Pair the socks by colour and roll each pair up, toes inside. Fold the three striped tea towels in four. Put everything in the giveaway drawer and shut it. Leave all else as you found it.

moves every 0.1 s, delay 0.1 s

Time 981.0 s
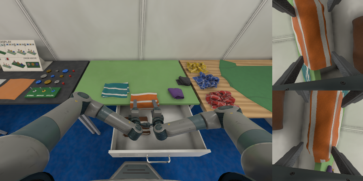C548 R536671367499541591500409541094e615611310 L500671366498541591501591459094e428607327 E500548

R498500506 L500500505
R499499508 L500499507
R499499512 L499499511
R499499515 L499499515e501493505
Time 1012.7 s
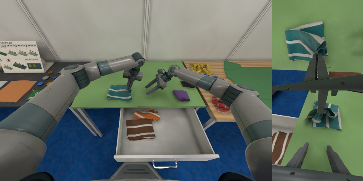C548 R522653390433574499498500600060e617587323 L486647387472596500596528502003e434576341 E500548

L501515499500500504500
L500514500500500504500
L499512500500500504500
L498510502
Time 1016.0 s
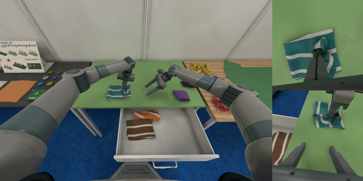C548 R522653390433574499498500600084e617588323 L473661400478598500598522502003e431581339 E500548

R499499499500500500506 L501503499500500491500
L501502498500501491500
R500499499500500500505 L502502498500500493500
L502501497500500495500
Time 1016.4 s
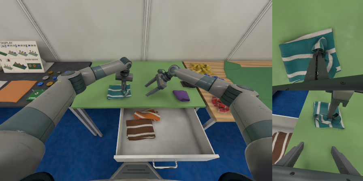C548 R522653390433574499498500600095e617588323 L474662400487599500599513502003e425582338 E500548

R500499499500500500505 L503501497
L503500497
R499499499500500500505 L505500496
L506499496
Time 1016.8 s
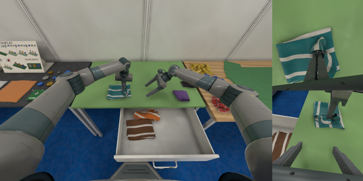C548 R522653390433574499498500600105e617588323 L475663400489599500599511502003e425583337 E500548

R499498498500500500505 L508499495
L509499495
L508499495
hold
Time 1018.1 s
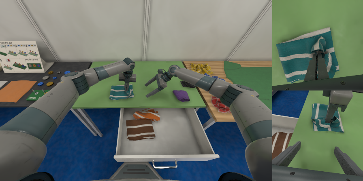C548 R522653390433574499498500600110e617588323 L481662399486599500599514502003e431583338 E500548

L510499499500500503500
L509498500500500503500
L510499499500501504500
L509499500501500506500
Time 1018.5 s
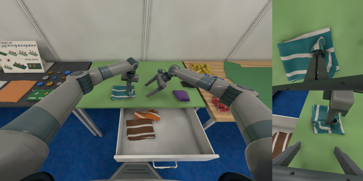C548 R522653390433574499498500600110e617588323 L485662399483598499598517502003e437582339 E500548

L509499500501500507500
L509499500500500507500
L509499500500500507500
L508499500500500508500
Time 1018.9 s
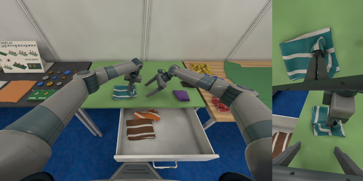C548 R522653390433574499498500600110e616588323 L488662399475597499597525501003e445582339 E500548

L508499500500500508500
R499499499 L509499500500500508500
L509499500500500507500
L508499500501500507500
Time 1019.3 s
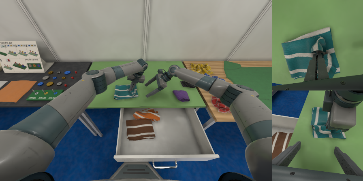C548 R522653390433574499498500600110e616588323 L491662400467594499594533501003e456581339 E500548

L505499500501500505500
hold
hold
hold
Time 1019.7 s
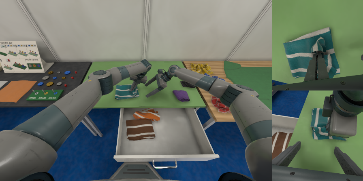C548 R522653390433574499498500600110e616588323 L492662400463593500593537502003e461581338 E500548

hold
L499499498
hold
R501499499 L500496498500500499500
R504498500 L500491498500500497500
R507498500 L501486498500500495500
R509497499 L502484498500500494500
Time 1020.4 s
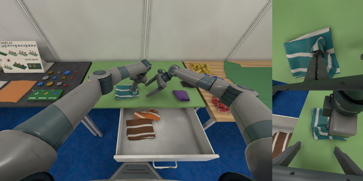C548 R523653390433574499498500600110e616588323 L492662400463593500593537502003e461580338 E500548

R510497499 L503486498500500494500
R510497499 L503489498500500494500e489493503
R510497499 L504492498500500495500
R509497499 L504495498500500496500
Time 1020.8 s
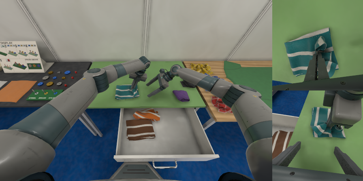C548 R526652391433574499498500600110e619587321 L494657400470595500595530501003e454578340 E500548

R508497499 L505497499500500497500
R508497499 L507499498
R509498500 L509499499500500498500
R509498500 L510500499
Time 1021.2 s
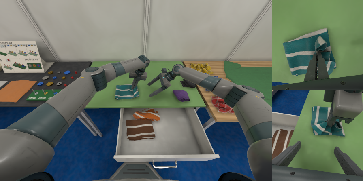C548 R529652391433574499498500600110e620587320 L496656400473596500596527501003e455577340 E500548

R509498501 L511499499
R508497501 L513500499500500499500
R508497501 L515499499500500498500
R508497501 L516500500
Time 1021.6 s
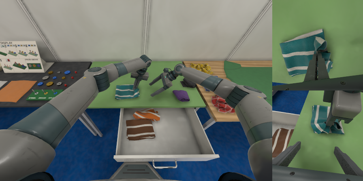C548 R532651391433574499498500600110e621587320 L500657400474597500597526501003e459577339 E500548

R507498501 L513500500
hold
hold
hold
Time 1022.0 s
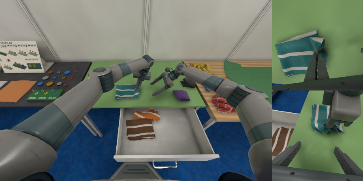C548 R534651392433574499498500600110e622587319 L504657401475597499597525502003e463577339 E500548

hold
L497488498500500499500
L494477498500500498500
L490468498500500497500
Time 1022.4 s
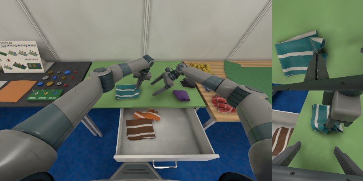C548 R535651392433574499498500600110e622587319 L504656400476597499597524501003e461576339 E500548

L486467498500500496500
L483467497500500496500
L480467497500500496500e468485506
L478468497500500497500e469484505
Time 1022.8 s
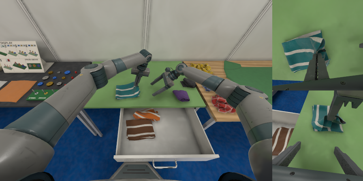C548 R535651392433574499498500600110e622587319 L500646400480598500598520502003e450572341 E500548

L476468497500500497500
L472468497500500495500
L468467497500500494500
L462467497500500493500
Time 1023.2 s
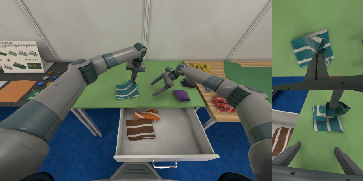C548 R535651392433574499498500600110e622587319 L492636400484599500599516501003e437568342 E500548

L457466497500500492500
L452467497500500492500
L450470496499500492500
L449476496499500492500e449493489
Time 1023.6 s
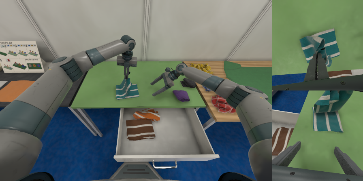C548 R535651392433574499498500600110e622587319 L479625399492600501600508501003e419565340 E500548

L450482496499500492500e451494487
L452490496500500492500
L454496496500500492500
L455502496500500493500
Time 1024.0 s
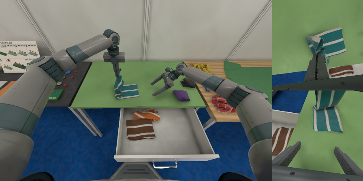C548 R535651392433574499498500600110e622587319 L464620398501600501600499501003e403564335 E500548

L457504497500500493500
L458507497500500493500
L458508497500500493500
L458511496500500492500
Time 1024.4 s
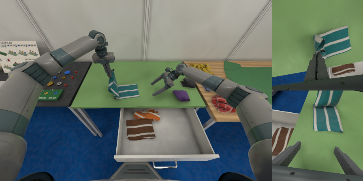C548 R535651392433574499498500600110e622587319 L450622398509600501600491501003e391567329 E500548

L459512497500500492500
L460513497500500493500
L462514497500500493500
L463516497500500492500
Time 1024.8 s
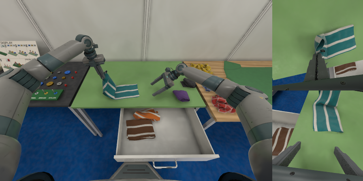C548 R535651392433574499498500600110e622587320 L437626397518598501598482501003e382570322 E500548

L463519497500500491500
L463524497500500490500e481513481
L463528497500500490500
L465532497500500490500
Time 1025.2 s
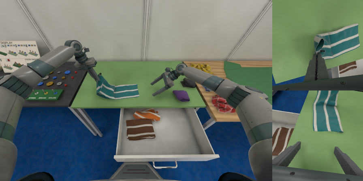C548 R535651392433574499498500600110e622587320 L426633396528596500596472501003e375574316 E500548

L468534498501500490500
L472534498501499490500
L475532498501499490500
L479530498500500492500
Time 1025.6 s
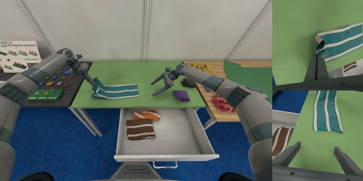C548 R535651392433574499498500600110e622587320 L416643396538592501592462501003e372580311 E500548

L482528498500500493500
L485527498500500495500
L487525499501500495500
L490523498500500495500
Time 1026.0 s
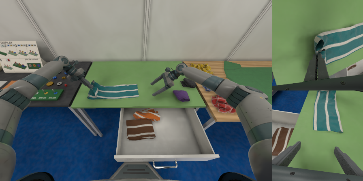C548 R535651392433574499498500600110e622587320 L410653396546589501589454501003e373585310 E500548

L492521498500500495500
L495515498
L498508499
hold
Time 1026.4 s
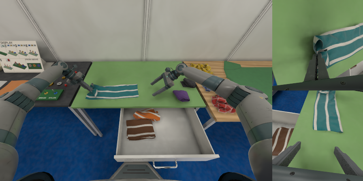C548 R535651392433574499498500600110e622587320 L407659396550587501587450501003e375588310 E500548

hold
hold
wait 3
L502498499
hold
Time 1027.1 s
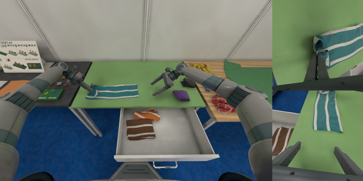C548 R535651392433574499498500600110e622587320 L407660396550587501586450501003e375588310 E500548

hold
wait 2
L500501499500500499500
L499504499500500498500
L498506499500500497500
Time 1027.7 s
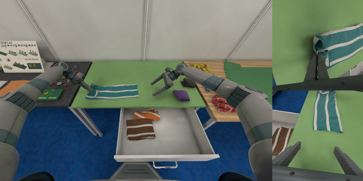C548 R535651392433574499498500600110e622587320 L407660396550586501586450501003e375588310 E500548

L497505499500500497507
L497503498
L497501498500500499511
L498500498
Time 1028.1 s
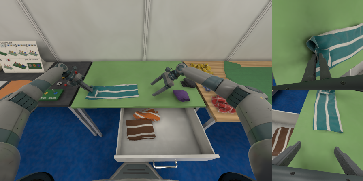C548 R535651392433574499498500600110e622587320 L406662396553585501585447501020e377589311 E500548

L497500499500500500510
L497499499
L496500499
L493499499500500501500
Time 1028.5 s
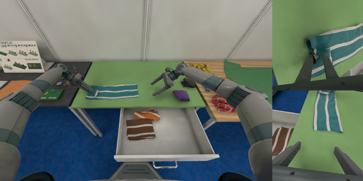C548 R535651392433574499498500600110e622587320 L405662396553585501585447501030e377589311 E500548

L489499499500500502500
L485498499500500503500
L482497499500500504503
L481495498
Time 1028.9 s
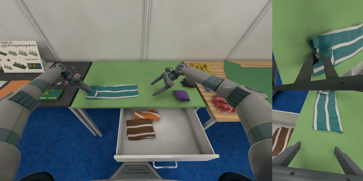C548 R535651392433574499498500600110e622587320 L402662396552585500585448501031e377588312 E500548

L481494498500500504500
L484493498
L488492498500500504500
L492491499500500506500e497489501
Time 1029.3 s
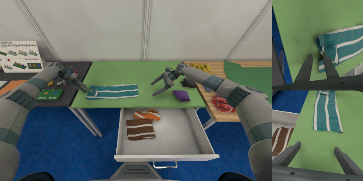C548 R535651392433574499498500600110e622587320 L396661396549587500587451501033e376586312 E500548

L495489499501500509504e493488499
L497486499501500512500
L498482498500500512500
L499479499500500513500
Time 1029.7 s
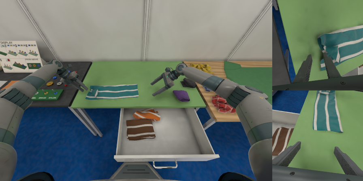C548 R535651392433574499498500600110e622587320 L394658396540592501592460501037e372582310 E500548

L500476499500500512503
L501474499500500513500
L502474499500499512500
L502480499500500509500
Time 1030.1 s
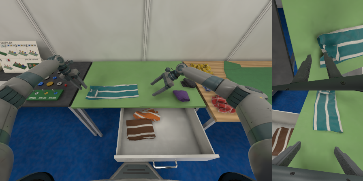C548 R535651392433574499498500600110e622587320 L394651396527596500596473501040e370578310 E500548

L502488499
hold
hold
hold
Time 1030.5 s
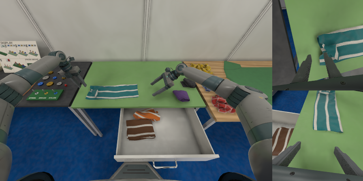C548 R535651392433574499498500600110e622587320 L394647396521598500598479501040e370576310 E500548

L517499501500493501500
L533500504499486503503
L545501505499481504500
L547502506499478505500
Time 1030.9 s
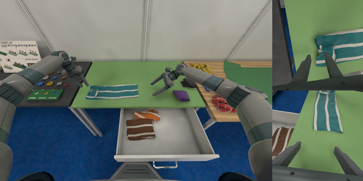C548 R535651392433574499498500600110e622587320 L402647397518598502597482513043e372577312 E500548

L543503505499478505500
L539504504499478504500e518503515
L532505503499478504500
L527506503499477504503
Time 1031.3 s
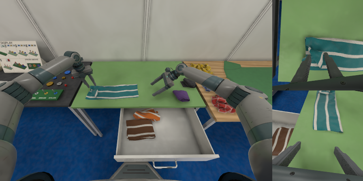C548 R535651392433574499498500600110e622587320 L414649399512599504592487536043e376578316 E500548

L520507502499477505500
L513507501499479505500
L507510499499485504500
L501512497498491504503
